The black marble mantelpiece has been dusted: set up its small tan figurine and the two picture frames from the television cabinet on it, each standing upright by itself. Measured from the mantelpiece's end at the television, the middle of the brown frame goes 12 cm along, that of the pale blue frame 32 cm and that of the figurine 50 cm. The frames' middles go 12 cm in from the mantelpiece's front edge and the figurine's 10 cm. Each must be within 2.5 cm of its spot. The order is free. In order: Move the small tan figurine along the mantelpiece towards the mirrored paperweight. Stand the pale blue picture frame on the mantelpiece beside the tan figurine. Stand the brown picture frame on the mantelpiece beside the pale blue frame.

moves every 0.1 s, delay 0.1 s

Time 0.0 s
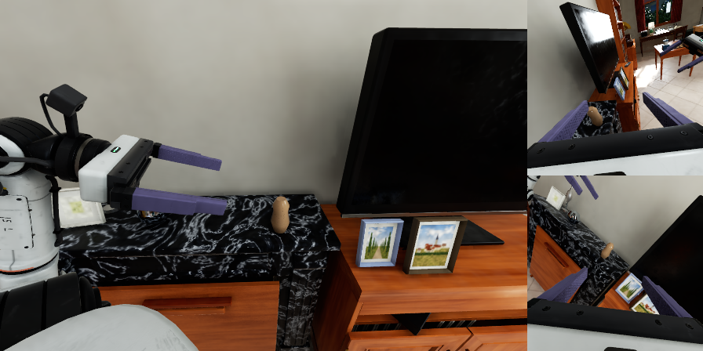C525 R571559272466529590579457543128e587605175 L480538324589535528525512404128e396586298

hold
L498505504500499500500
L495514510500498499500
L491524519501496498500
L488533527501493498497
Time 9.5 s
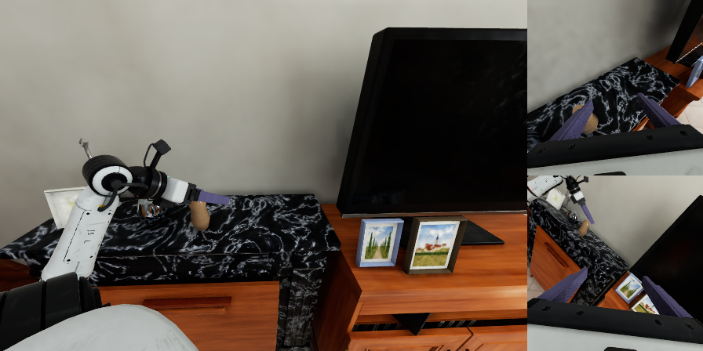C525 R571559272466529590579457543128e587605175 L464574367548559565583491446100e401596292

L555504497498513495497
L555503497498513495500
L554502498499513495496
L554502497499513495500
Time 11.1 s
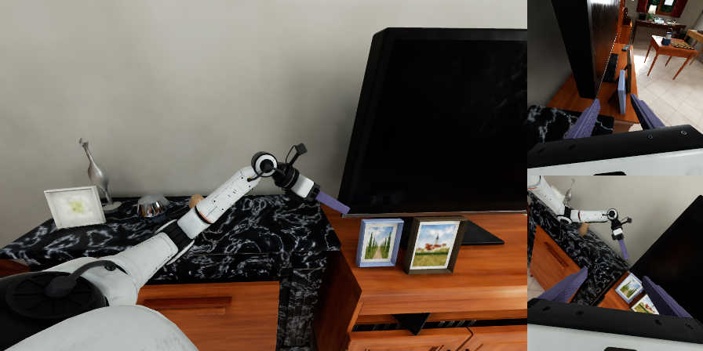C525 R571559272467529590579457543128e587605175 L560579362584554504519478404068e443583332

L547509496501510500500
L538511496500509499500
L526510497500507499500
L513505498
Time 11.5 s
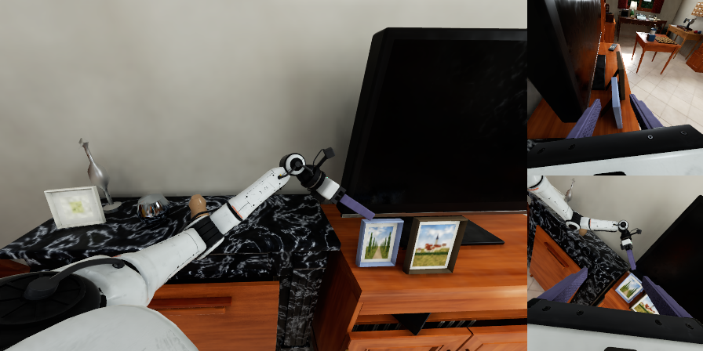C525 R571559272467529590579457543128e587605175 L578583360584554491504478403068e462581333

L505501499501501500497
L501500500501500500497
hold
hold
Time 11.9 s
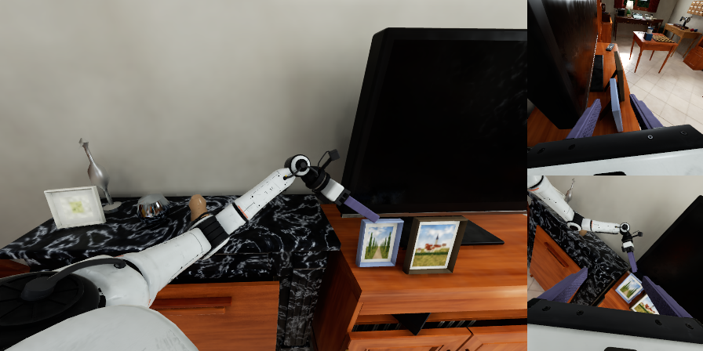C525 R571559272466529590579457543128e587605175 L580584360584554490502479402068e465580333

hold
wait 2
L507507499
L514515498
L518521497
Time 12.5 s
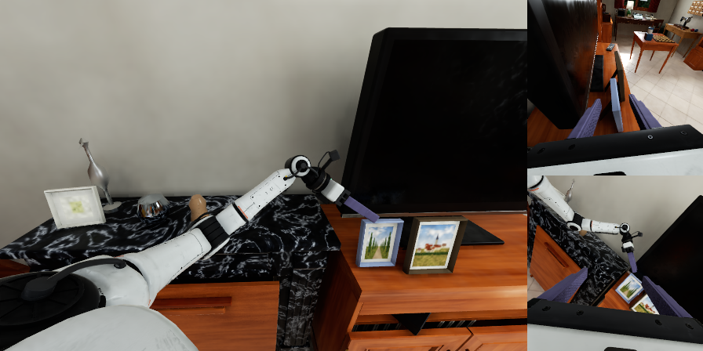C525 R571559272466529590579457543128e587605175 L581585360584554490502479402065e466581332

L518521497500500500493
L515518497
L512515498500500500483
L510513498
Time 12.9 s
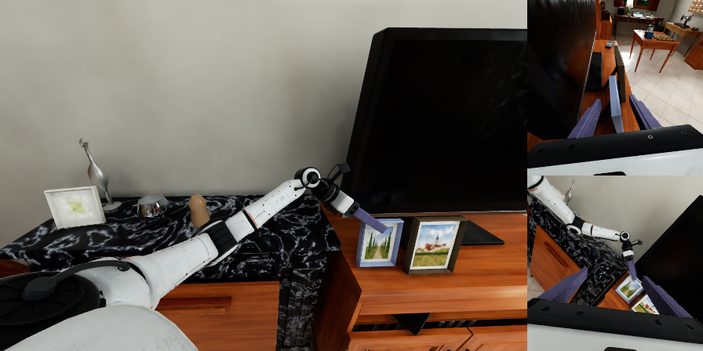C525 R571559272466529590579457543128e587605175 L589594359583554490502479402065e471583330

L507511499
L504506499
L501502500
L500500500
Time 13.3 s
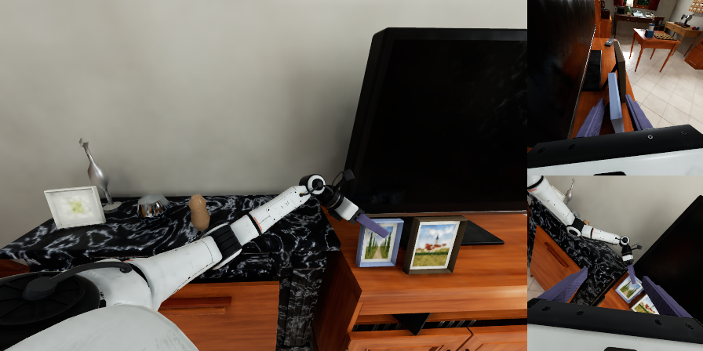C525 R571559272466529590579457543128e587605175 L592599358583554490502478402048e474584328

L500500500500499500460
L500500500500499500460
L500500500500500500473
hold
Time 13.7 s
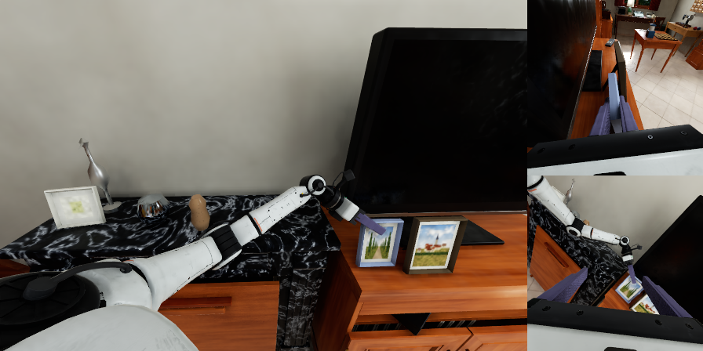C525 R571559272466529590579457543128e587605175 L592599358584554491503479402017e473584328

L500499500
L500491499
L500480498e503496501
L500468497
L500462496
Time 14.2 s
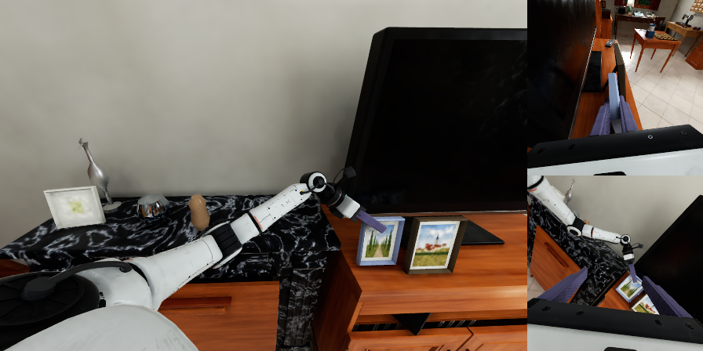C525 R571559272466529590579457543128e587605175 L592595357583554490503479402017e474583329

L500465497
L500472497
L500484498
L500495500500500499500
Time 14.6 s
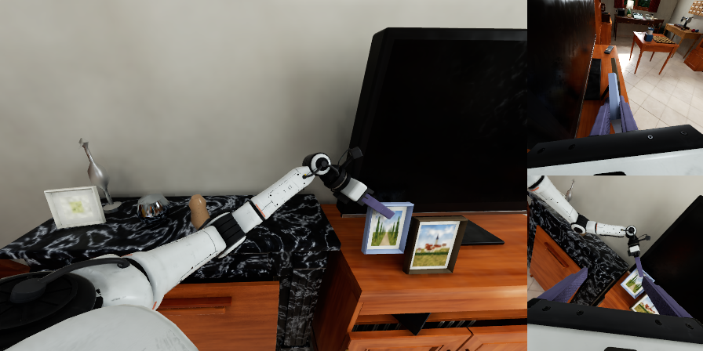C525 R571559272466529590579457543128e587605175 L592580356583555490503479402017e476577331

L500499500
hold
L498499500
L488499502
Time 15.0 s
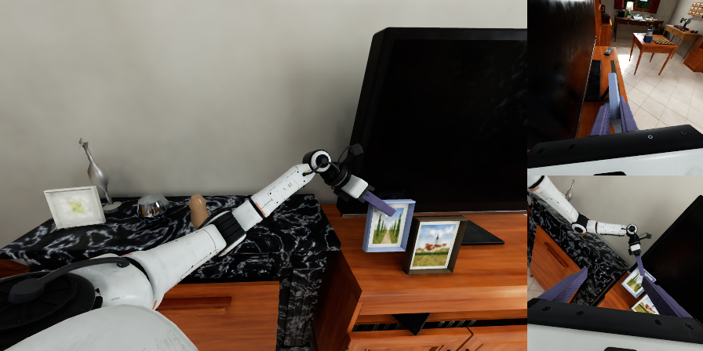C525 R571559272466529590579457543128e587605175 L592579356584554490502479402017e476576332

L476497503
L463496505
L453496507
L448496509
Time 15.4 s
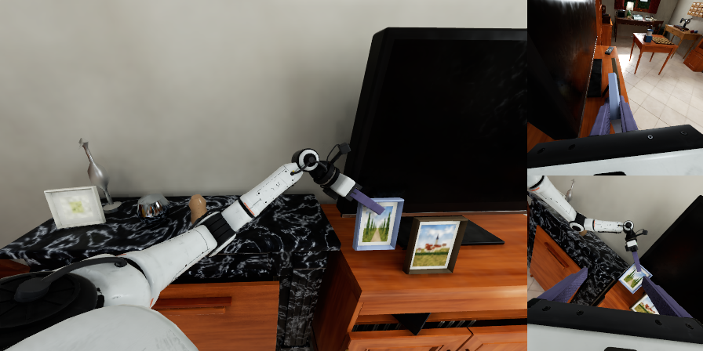C525 R571559272466529590579457543128e587605175 L585578357584554491503479402017e467578333

L447497510e459505500
L447497512500500500500e460503498
L447497513e460500498
L448497513
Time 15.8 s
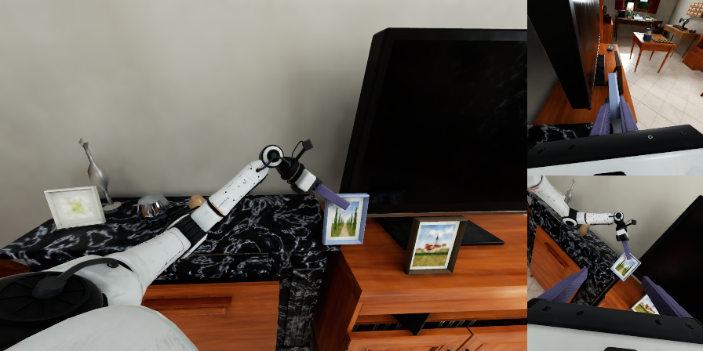C525 R571559272466529590579457544128e587605175 L559577362584554491503479402017e448581333

L448498514
L447498516
L447499516
L448499517e470494491
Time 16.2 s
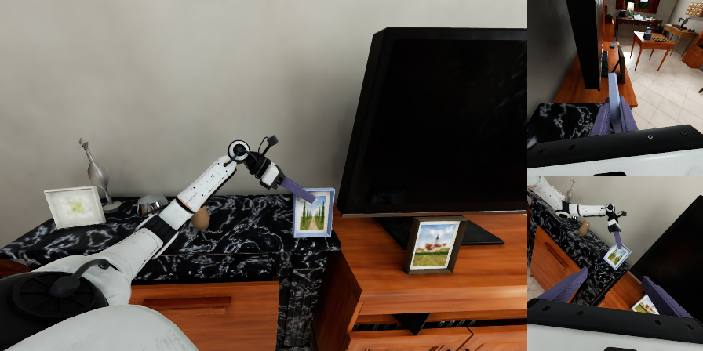C525 R571559272466529590579457544128e587605175 L535576368584554491503479402017e431579331

L448499517500500500500e474494491
L448499518e476492492
L448499519e479491493
L449500519e482491494
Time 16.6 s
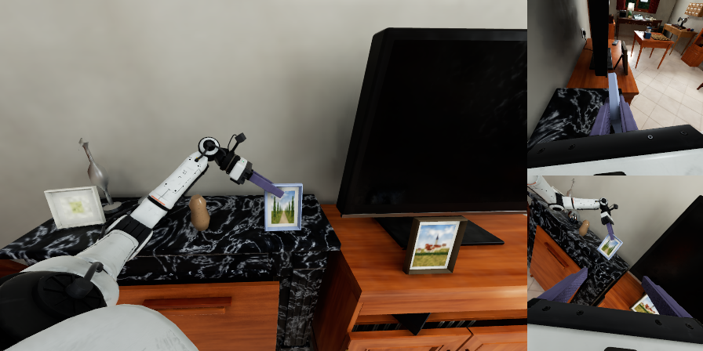C525 R571559272466529590579457543128e587605175 L512576376584554491503479402017e418576327

L450501518e485491495
L457504516500499500500
L466509513
L480515508
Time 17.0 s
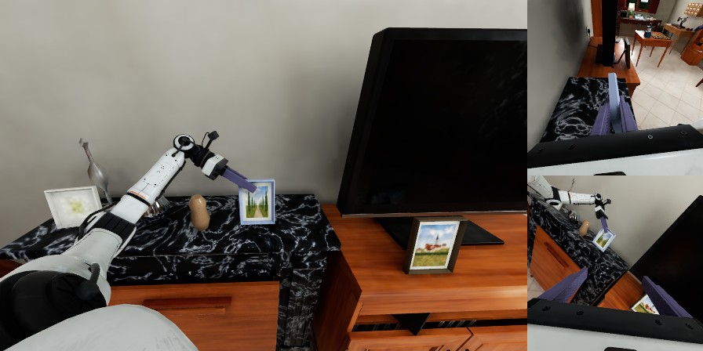C525 R571559272466529590579457543128e587605175 L491576384584554492503479402017e412572325

L492517504
L498514501
L499508500
L500504500
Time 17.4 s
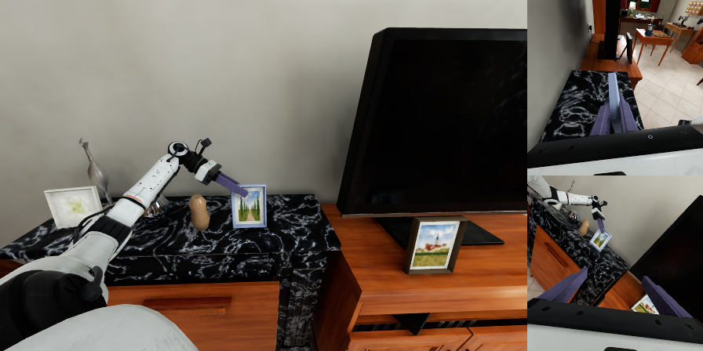C525 R571559272466529590579457543128e587605175 L485583386584554492504479402017e410574323

L500501500
hold
hold
L500501500500500500540
L500501500500500500540
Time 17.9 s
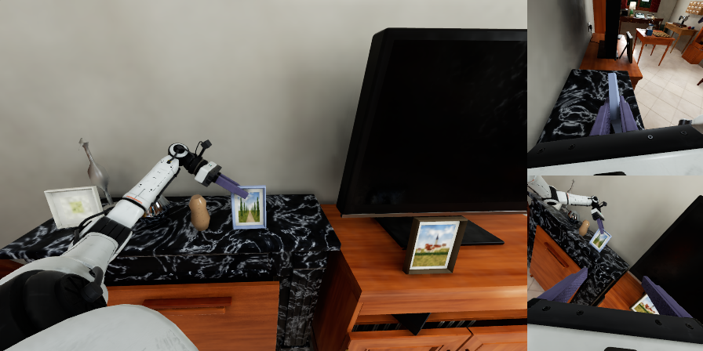C525 R571559272466529590579457543128e587605175 L485584386584554492504479402017e410574323

L500501500500500500540
L500501500500500500539
hold
hold
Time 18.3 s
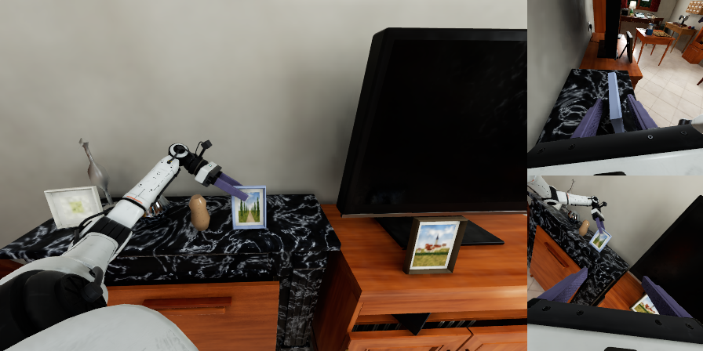C525 R571559272466529590579457543128e587605175 L485584386584554492504479402057e410574323

hold
hold
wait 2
L499490500503500500503
L499478501505500500511
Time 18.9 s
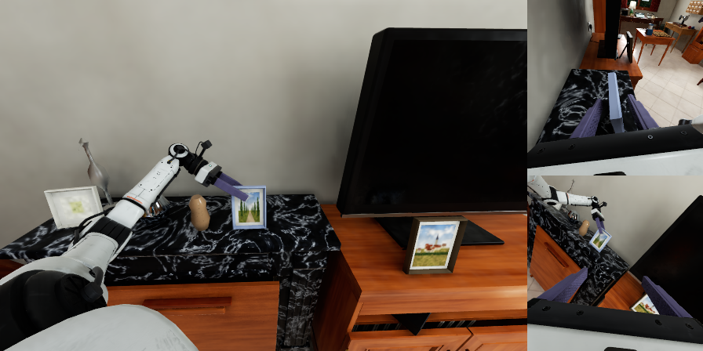C525 R571559272466529590579457543128e587605175 L485584386584554492504480402063e410574323

L501467500508500500500
L505462499510500500503
L516470494508500500500e501493504
L528482489504501500503e506499505
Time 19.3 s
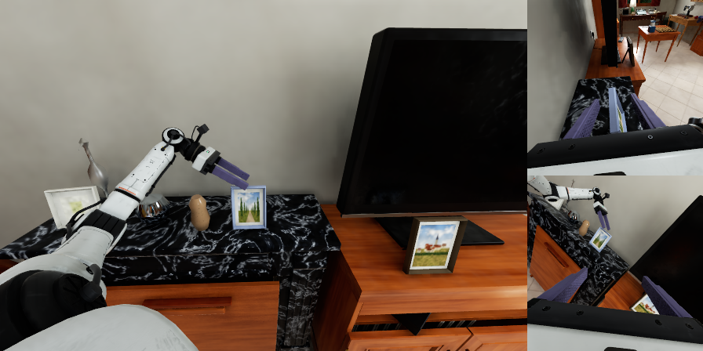C525 R571559272466529590579457543128e587605175 L487569386584555499504493400074e409569324

L538495486e508503505
L545502484500500500500e511506505
L548504482
L549504482500500499505
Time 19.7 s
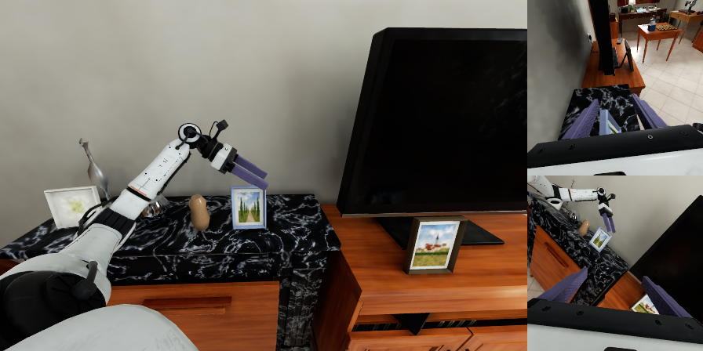C525 R571559272466529590579457543128e587605175 L505567379583556500503495400077e412570326

L549505483
L549505484
L549504484499500500500
L549504484499500500505e534510510
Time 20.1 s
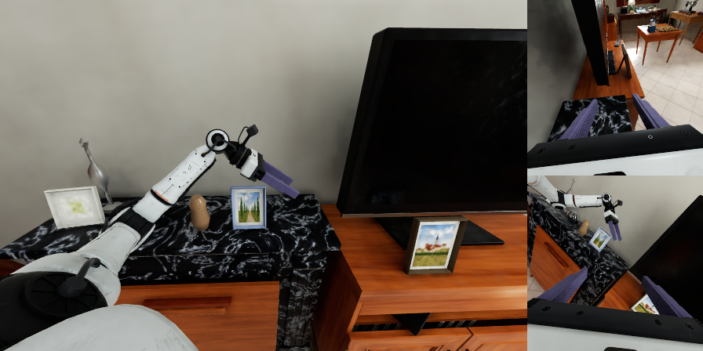C525 R571559272467529590579457543128e587605175 L527569371583556500503494400082e421573330

L549504484e536510508
L550503484e537508507
L550502485
L550503486500500500505
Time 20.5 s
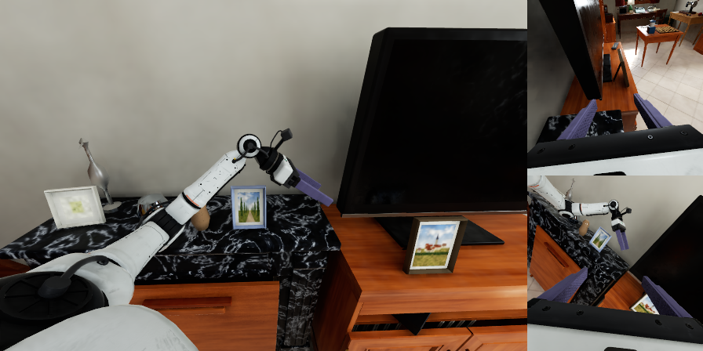C525 R571559272467529590579457543128e587605175 L549570364583556499503494400087e437576334

L549502487
L549501487
L550501487
L550501488500500500505
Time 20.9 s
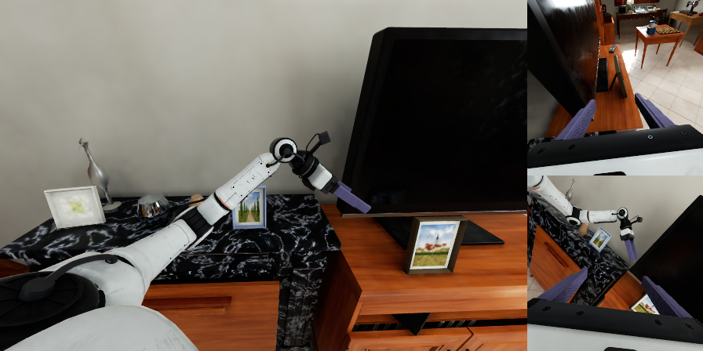C525 R571559272467529590579457543128e587605176 L571571358583556499503494400092e455576336

L550501489
L550500489499500500503
L551501490
L551503491
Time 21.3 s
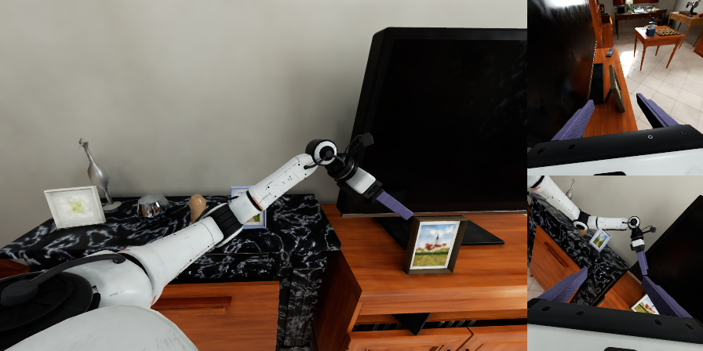C525 R571559272467529590579457543128e587605176 L594571352582556497502493400100e474572334

L549507491
L545510492500499499504
L535511495
L524510497
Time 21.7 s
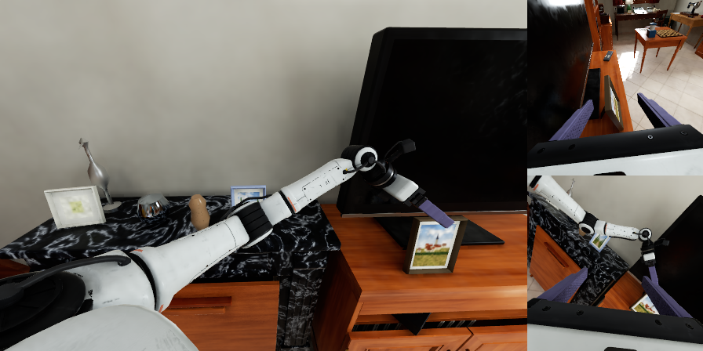C525 R571559272467529590579457543128e587605176 L614574348583556497502492400104e492567328

L513507499
hold
hold
hold
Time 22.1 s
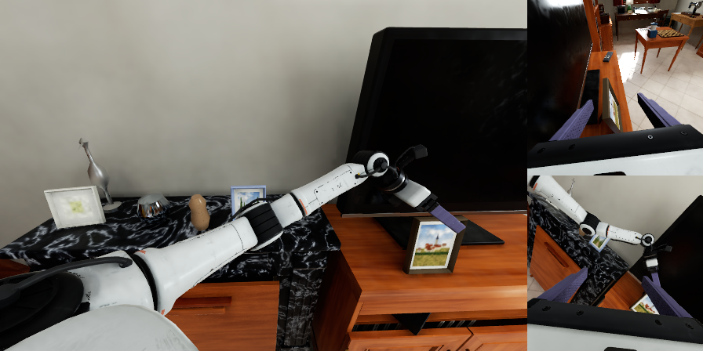C525 R571559272466529590579457543128e587605175 L619576347583556498502493400104e497565325

hold
hold
L508512500
L516523500500500501495
L519527499
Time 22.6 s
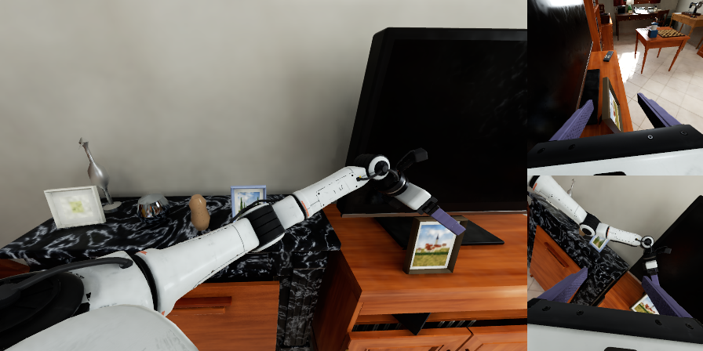C525 R571559272466529590579457543128e587605176 L622580348583556498503492400104e498565324

L517524499500500500482
L514520500
L511515500
L506508499
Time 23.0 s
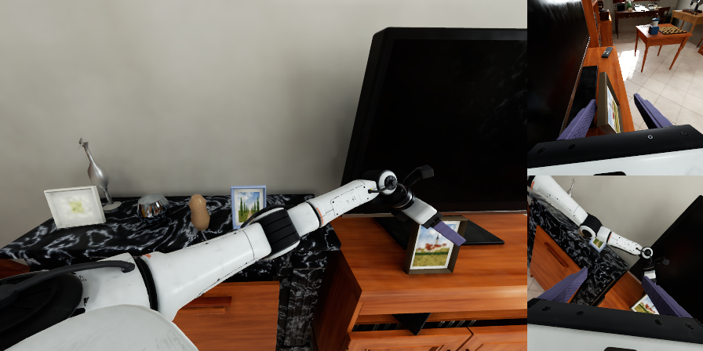C525 R571559272466529590579457543128e587605176 L629590347582556497502492400086e505564319

hold
L499501501
L499501501500500500460
L500500500500500500460
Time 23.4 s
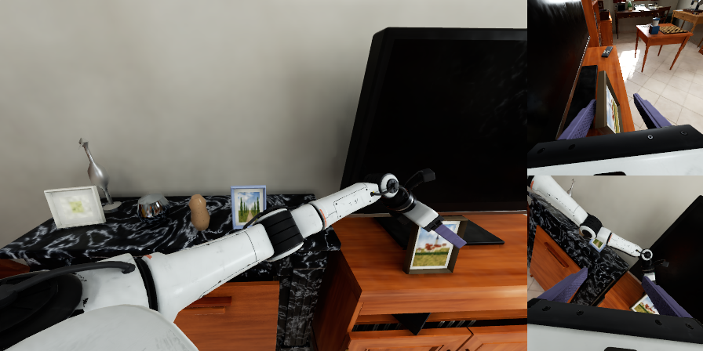C525 R571559272466529590579457543128e587605176 L630592347583556498502492400076e506564317

L500500500500500500460
L500500500500500500460
L500500500500500500460
L500500500500500500460
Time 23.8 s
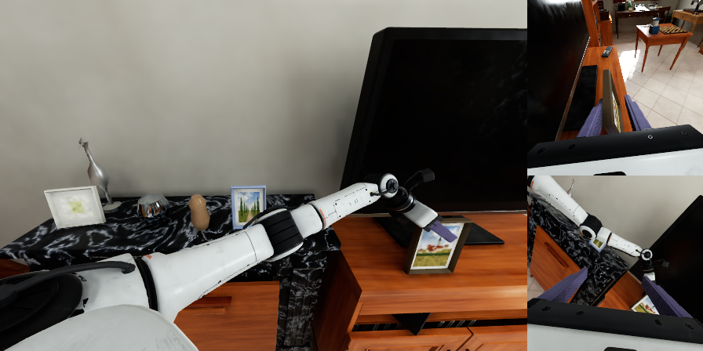C525 R571559272466529590579457543128e587605175 L630592347583556498502492400033e506564317

L500500499500500500477
hold
L500498500
L500491499
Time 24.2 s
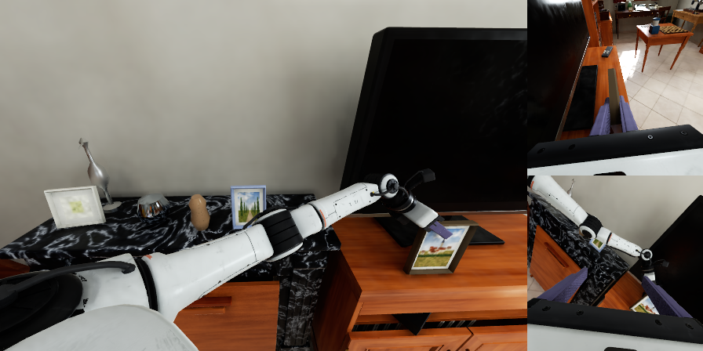C525 R571559272466529590579457543128e587605175 L630592347583556498503493400017e506564317

L501480498
L501468497
L500462496e502487501
L500464497
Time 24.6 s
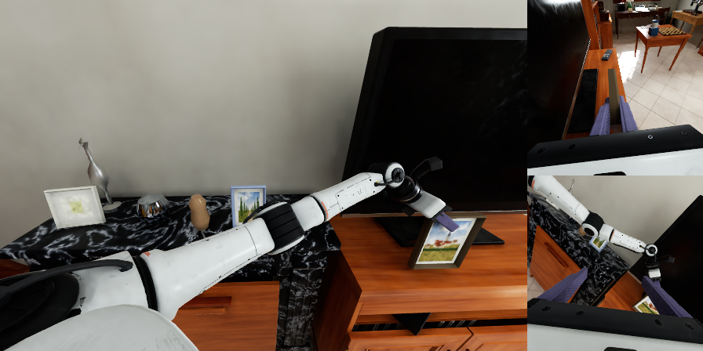C525 R571559272466529590579457543128e587605175 L630582346582557498503492400018e507560318

L501471497
L500484499
hold
hold
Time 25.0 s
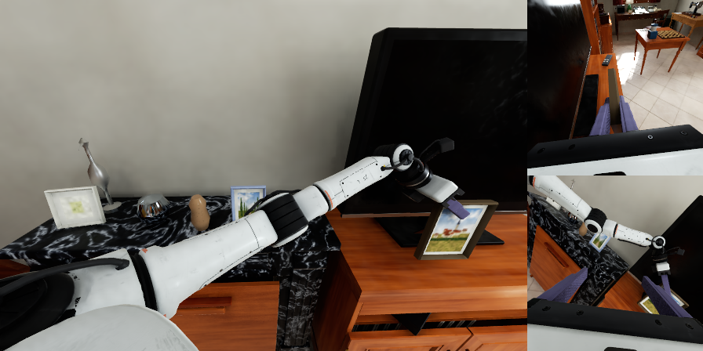C525 R571559272466529590579457543128e587605175 L630572345582557498503492400018e508555318

hold
L490498498500500499500
L478498496
L466499495499500499500
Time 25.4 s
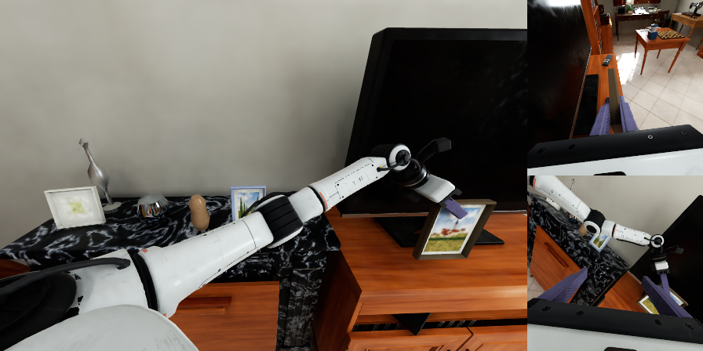C525 R571559272466529590579457543128e587605175 L627572345583556498503493400018e506557320

L457498494498500500500
L452498496498501500500
L450498498497501500500
L449499502
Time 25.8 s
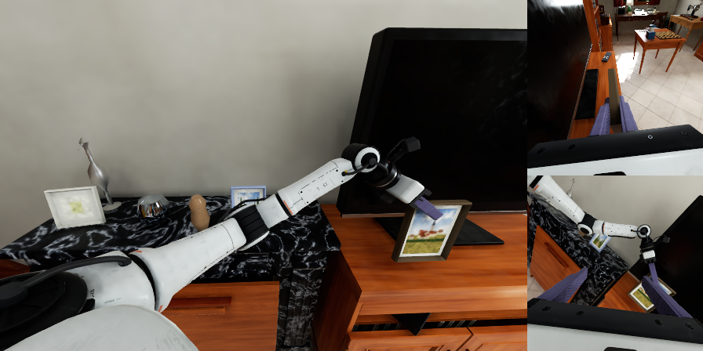C525 R571559272466529590579457543128e587605175 L607571343583556497503490401018e490569329

L449498505498500500500e461515510
L450498509497500500500
L451498513
L452498517498501500500
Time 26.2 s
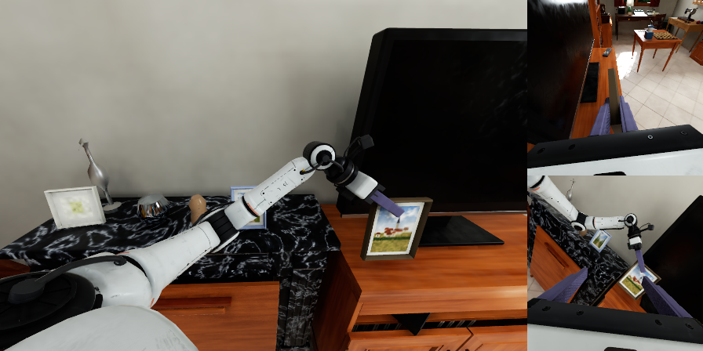C525 R571559272466529590579457544128e587605175 L585571346583556496504487401018e472576333

L454498520498501500500
L455498523498500500500
L457498526498500500500
L459499530498500500500e474498501
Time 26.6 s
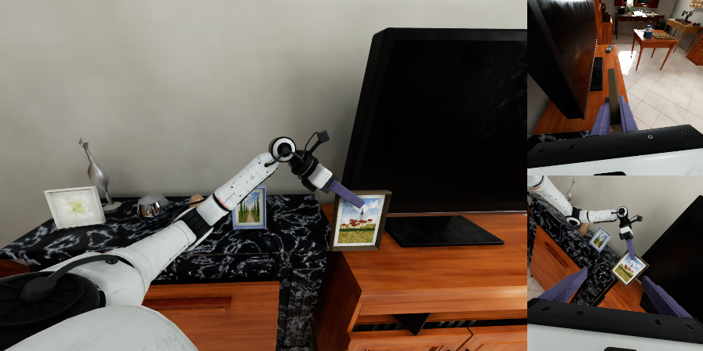C525 R571559272466529590579457543128e587605175 L565570356583556494503484401018e455576336

L461499532498500500500e479498500
L463499534498499500500
L465498537498499500500
L467499538
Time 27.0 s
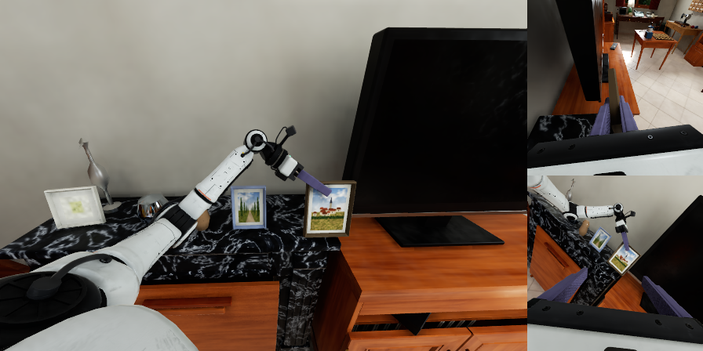C525 R571559272466529590579457543128e587605175 L547570370582556492503481402018e444575336

L470500537499500500500
L477505530499499500500
L484511522499499500500
L492515512
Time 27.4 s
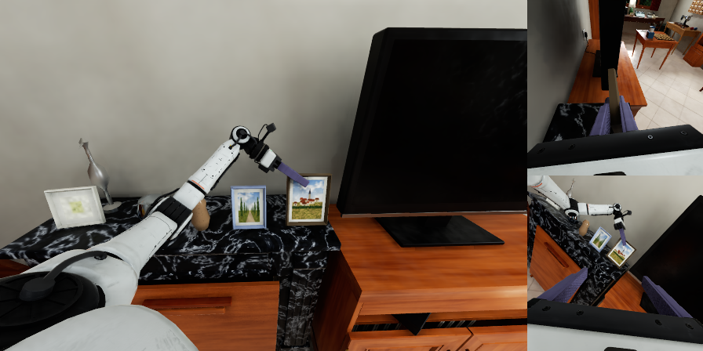C525 R571559272466529590579457543128e587605175 L536572385582556491503479402018e442570338

L497515505
L499512501
L500507500
hold
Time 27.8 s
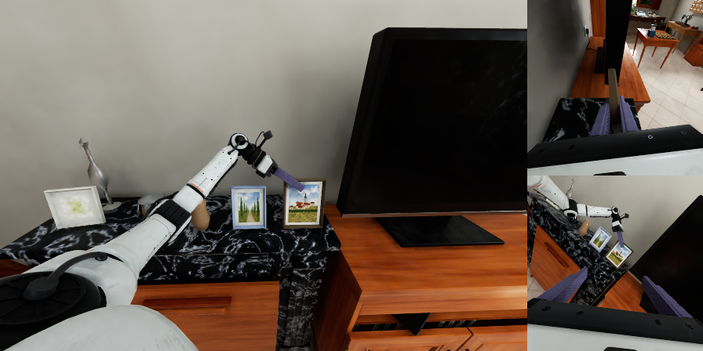C525 R571559272466529590579457543128e587605175 L534578387582556491504479402018e441571337

hold
L500502500500500500540
L500502500500500500540
L501502500499500500540
L501502500499500501540
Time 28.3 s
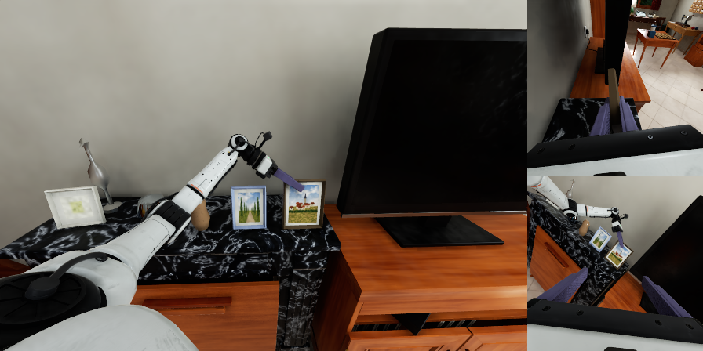C525 R571559272466529590579457543128e587605175 L534578387583556491503479402019e441572337

L500500500500500500519
hold
hold
hold
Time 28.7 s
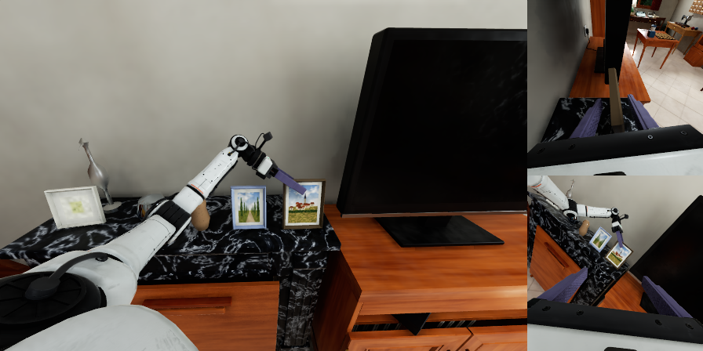C525 R571559272466529590579457543128e587605175 L534578387583556491503478402060e441572337

hold
hold
L499491500502500501503
L498480501505500501510
L497470500508500500500
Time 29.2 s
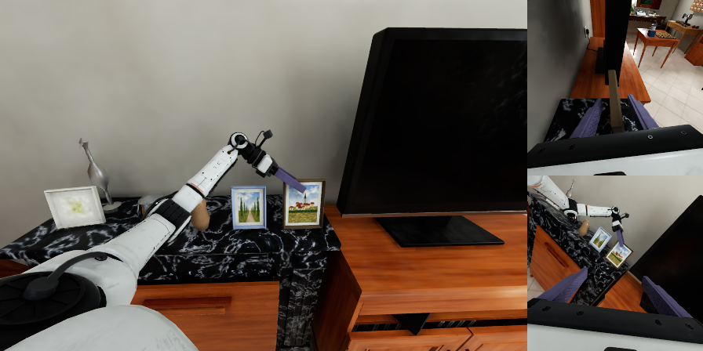C525 R571559272466529590579457543128e587605175 L534575387582556492504481402060e441571337

L496466498510499500505
L493470491508496501500e488496499
L491478481505493501500
L488487471503490500500
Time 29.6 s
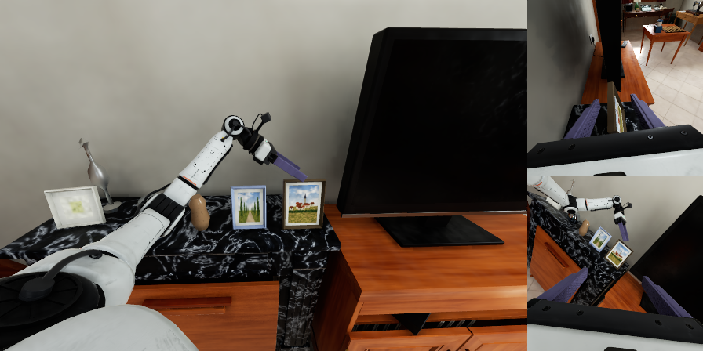C525 R571559272466529590579457543128e587605175 L531562385582558503508493401072e437567338

L486493463501488500500
L486495458500488500500
L487496458500488500500e468496486
L488496462500489500500
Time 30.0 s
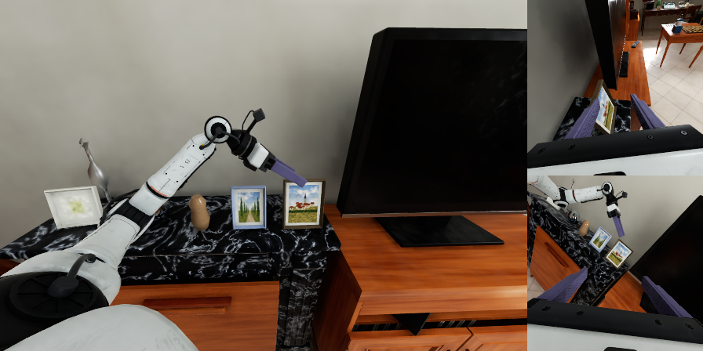C525 R571559272466529590579457544128e587605175 L525559368579558520527496404072e421568332

L489497468500490500500
L492498477500493501500
L495499486499496501500
L498500494
